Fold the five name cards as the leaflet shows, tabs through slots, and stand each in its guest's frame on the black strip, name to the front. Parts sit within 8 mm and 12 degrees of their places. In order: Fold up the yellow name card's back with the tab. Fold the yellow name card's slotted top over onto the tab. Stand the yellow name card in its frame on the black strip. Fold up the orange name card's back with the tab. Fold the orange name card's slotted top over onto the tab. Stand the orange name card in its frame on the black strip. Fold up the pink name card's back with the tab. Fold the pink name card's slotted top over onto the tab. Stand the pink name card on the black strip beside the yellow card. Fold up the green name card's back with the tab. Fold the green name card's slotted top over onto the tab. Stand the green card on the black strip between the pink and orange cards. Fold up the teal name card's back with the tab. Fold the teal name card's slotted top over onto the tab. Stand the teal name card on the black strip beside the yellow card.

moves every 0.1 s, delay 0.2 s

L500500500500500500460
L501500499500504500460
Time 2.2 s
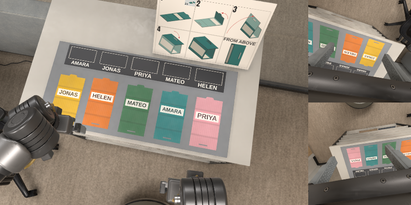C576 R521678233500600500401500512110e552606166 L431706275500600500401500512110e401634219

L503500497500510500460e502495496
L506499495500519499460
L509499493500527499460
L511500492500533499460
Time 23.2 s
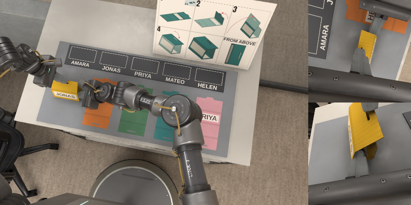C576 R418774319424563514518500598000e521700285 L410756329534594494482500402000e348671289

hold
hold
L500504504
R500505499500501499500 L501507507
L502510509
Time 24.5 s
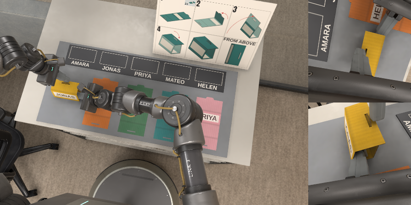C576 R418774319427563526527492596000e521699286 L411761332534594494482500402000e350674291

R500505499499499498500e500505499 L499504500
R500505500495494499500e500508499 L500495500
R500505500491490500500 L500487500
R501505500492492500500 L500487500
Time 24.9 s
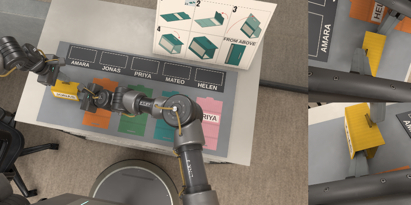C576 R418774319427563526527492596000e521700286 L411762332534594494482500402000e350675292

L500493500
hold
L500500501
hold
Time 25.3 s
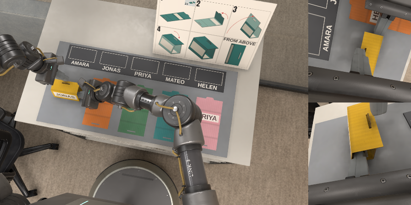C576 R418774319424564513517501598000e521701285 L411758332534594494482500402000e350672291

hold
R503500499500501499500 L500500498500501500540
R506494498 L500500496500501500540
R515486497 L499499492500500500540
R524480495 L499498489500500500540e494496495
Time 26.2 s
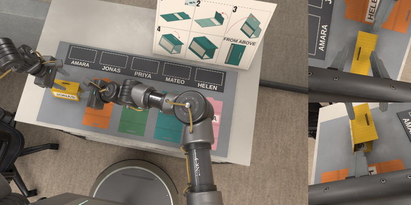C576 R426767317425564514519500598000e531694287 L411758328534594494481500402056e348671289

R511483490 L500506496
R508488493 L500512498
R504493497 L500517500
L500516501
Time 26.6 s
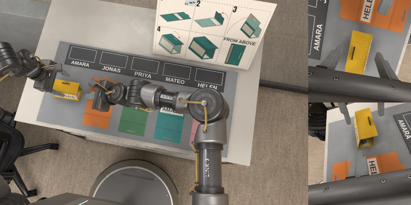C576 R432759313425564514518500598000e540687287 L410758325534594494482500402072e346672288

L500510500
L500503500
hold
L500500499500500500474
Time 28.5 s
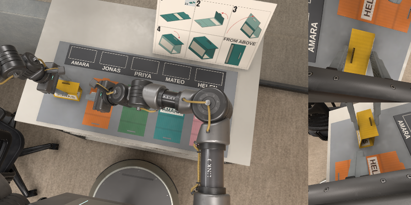C576 R433757313425564514518500598000e541686287 L411764325534594493481500402050e346675289

R528498489500500500540 L509487506
R537497486500500500540 L519490514
R541498486500501500540 L532494525500500501500
R540499487500501500540e537493490 L542496533
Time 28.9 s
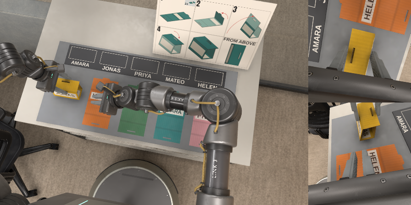C576 R441756309425564514518500598020e547685286 L412760326534594494482500402050e347673289

R532499489500500500540 L547497537
R523499492500500500534 L548498537
R511500495 L547501536
R503499498 L547502537
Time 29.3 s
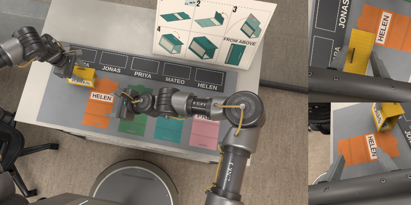C576 R456756305425564515519499598078e562683282 L429758340533594493481499402050e364672299

L547504537
L546505536
L538505530
L527503522
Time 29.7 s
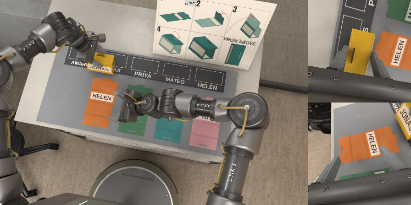C576 R458756304425564515520499598090e565683281 L448759355533594493481499402050e389674307

L513502511
L504500504
hold
hold
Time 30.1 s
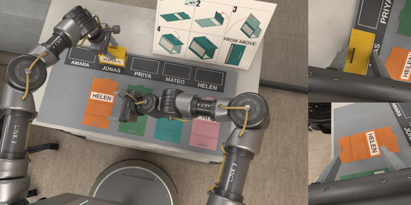C576 R458756304425564515519500598090e565683281 L458761362533594493481499402050e410678309

L500500500
L500502500500501500500
L499504500
L499506499
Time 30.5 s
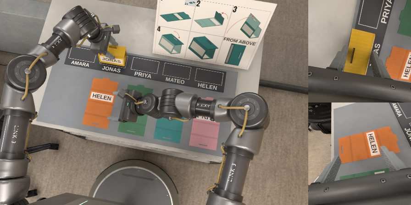C576 R458756304425564515519500598090e565683281 L458761363533594493482500402050e410678309

L500507500
L500505500500500500518
hold
L500500500
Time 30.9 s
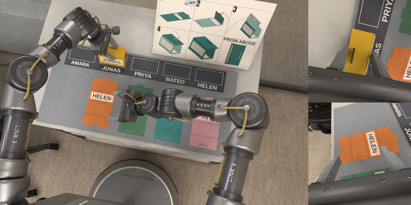C576 R458756304425564515519500598090e565683281 L458763363533594493481500402050e411680309

hold
hold
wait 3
L500490499
R500500500 L499480498
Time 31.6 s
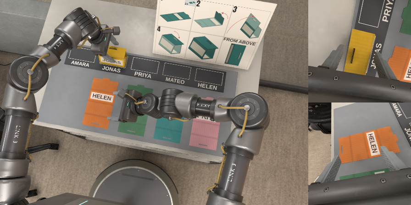C576 R458756304425564515519500598090e565683281 L458763363533594493481500402068e411680309

R500502500 L496474494
R500505500 L491478486500500500460
R500508500 L485491476500500500460
R500511500 L478504467500500499460
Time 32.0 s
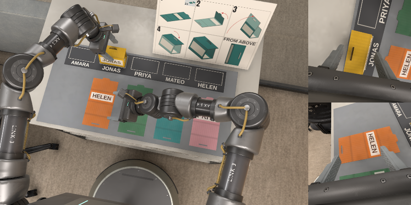C576 R458756304425564515519500598090e565683281 L457757362533594493481500402068e408675308

R500512500 L474513460500500499460
R500513500 L472516456500500500460
R500510500 L476515461499500500465
R500507499 L483512471
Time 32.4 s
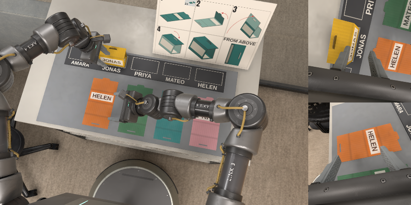C576 R458760304425564515519500598090e565686281 L449757349534594494481501402035e387673307

L491507484
hold
hold
R501500500
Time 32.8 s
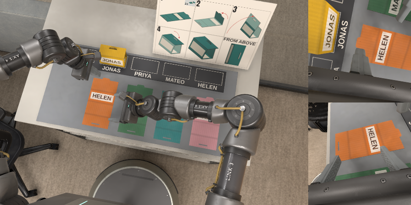C576 R458763304425564515519500598090e564689281 L442762337534594494481500402000e373676304

hold
R500500500
hold
hold
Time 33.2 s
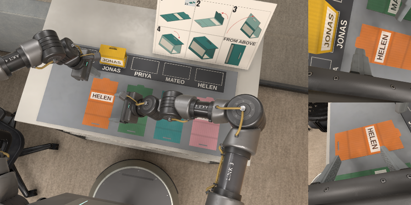C576 R458763304425564515519500598090e565689281 L442762337534594493481500402000e373676304

hold
R494507501 L508509505
R488514503 L516519510
R485521504499499501500 L520527513
R487523504 L518528513
R492519502500500500500 L512523507501500500500
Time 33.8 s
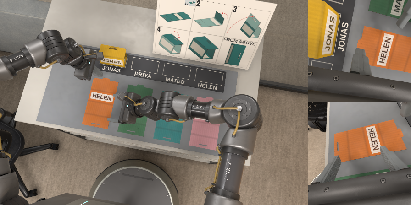C576 R456766304425564515519499598090e562691282 L445765339534594493481500402000e378678305

R497513500 L504515501
R500508499 L499508499
R500507499 L499505498
R501505501 L499502496
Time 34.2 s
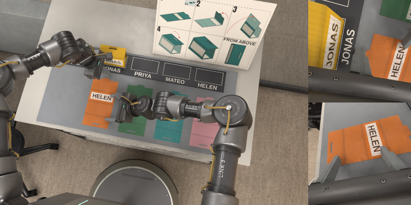C576 R452774306425564514519500598090e558698283 L450775342534594493481500402000e385684307

L499501494
R501505500 L499500495
L499497497
L499492497
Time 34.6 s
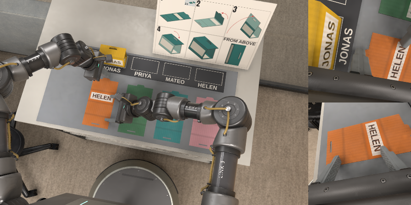C576 R452774306424563515519500598090e558699282 L450775341534594494481501402000e384685307

L499488496
L499483493
L499483491
L500496497
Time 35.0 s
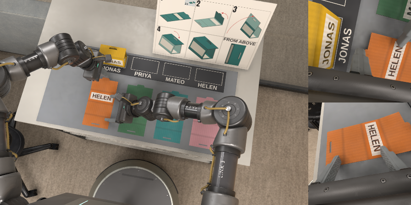C576 R452774306424563515519500598090e558699282 L449773341534594495481501402000e382683307

L501511506
L502518508
L501516505
L500508500
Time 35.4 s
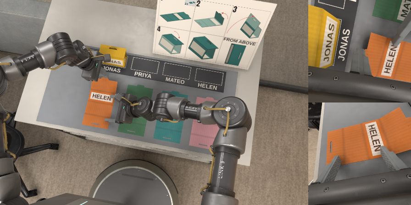C576 R452774305424563515519500598090e558699282 L449771340534594494481501402000e382682306

R501505500500500499460 L499501497
R501505500500500499460 L499493496
R501505500499500498460 L499487494
R501505499499500498460 L498480489
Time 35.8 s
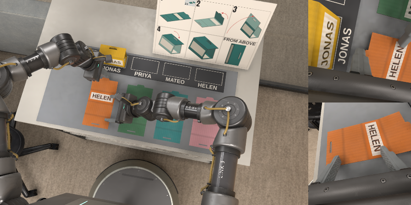C576 R452774305424563515519500598090e558699282 L449775341534594494481501402000e383684307

R502505501500500499460 L497478484
R501505500500500499460 L495481477
R501505499499500498466 L494487471
R501505499499500498500 L493496467
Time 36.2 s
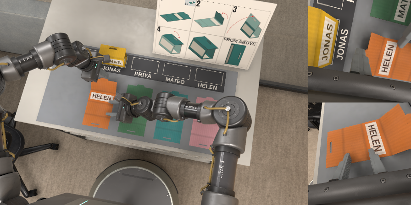C576 R452774306424563514519500598033e558699282 L449767337534594495481501402000e379680306

L493502468
L494509471
L495514474
L495519480
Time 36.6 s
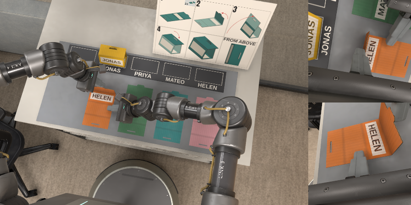C576 R452774305424563514518500598000e558699282 L446764325534594494481501402000e371678303

L496520485
L498518492e499509500
L499512496e500504501
R501505500 L500501499
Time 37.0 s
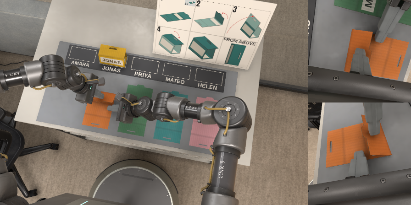C576 R452774305424563514518500598000e558699282 L445771316534594494481501402000e367683302

L500489501
L501477506
R501504500 L502469508
R501499501 L499470495
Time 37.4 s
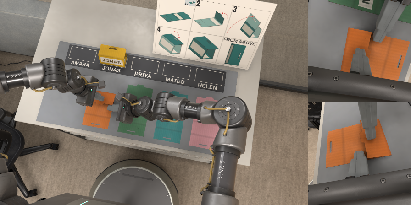C576 R452774305424563514518500598000e558699283 L444772315534594494481501402000e367683302

R502494503 L495476478
R502491507e498490502 L492488463
R503491510e501489501 L491499455
R505495513e500492501 L490508450
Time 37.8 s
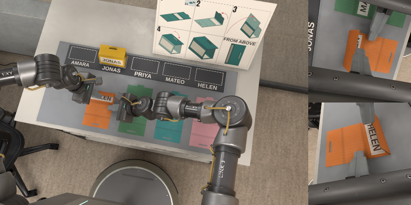C576 R452774306424564514519500598000e558698283 L444761313534594494481501402000e364676300

R506497516 L490512450
R506498514 L491511458e494506497
R504499510 L493508470e496505498
R502500505 L497504484
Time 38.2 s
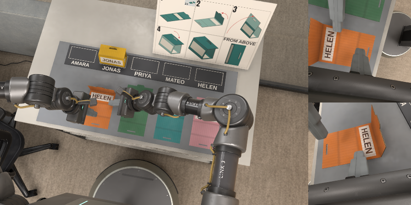C576 R454771311425564514519500598000e558695283 L440762294534594495481501402000e359678297

hold
hold
hold
L500500499
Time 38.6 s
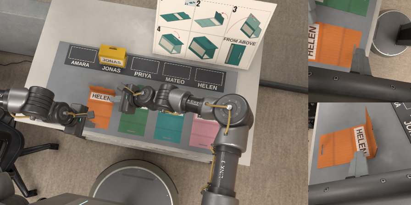C576 R455771314425564514519500598000e558694283 L438764286534594494481501402000e357679297

R500501500 L500503497
R499503501 L500510494
R498506502 L499517492499500500500
R497508503 L499521491
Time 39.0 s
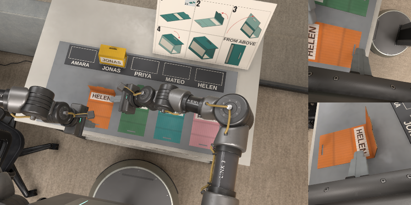C576 R455771314425564514519500598000e558694283 L438765285534594494481501402000e358680297

R498509502 L499521493
R499509501 L500517497
R500507500 L500511500
L500506501
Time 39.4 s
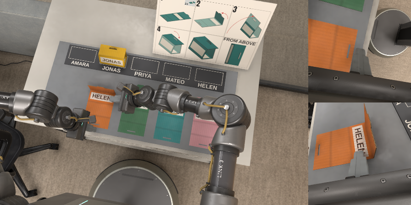C576 R454774315425564514518500598000e556697283 L438772282534594493481500402000e358686297

L500503503
L501502505
L501500507
L501499506
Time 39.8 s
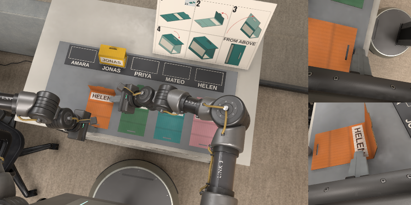C576 R454774315424564514518500598000e556698283 L438775282534594493481500402000e358689297

L501495503
L501489502
L501484504
L501480506e502480500
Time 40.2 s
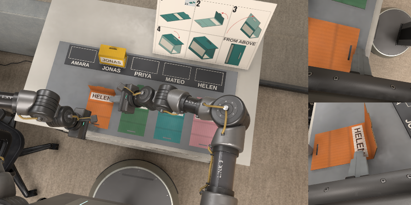C576 R454774315424563514519500598000e556698283 L438775284534594493481499402000e358689297

L502477509
L503474513
L502486507
L500511494
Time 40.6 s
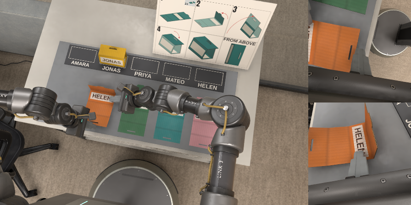C576 R454774315424563514519500598000e556698283 L439767285533594493481499402000e358681297

L498530487
L498532491
L499521498
L500510502
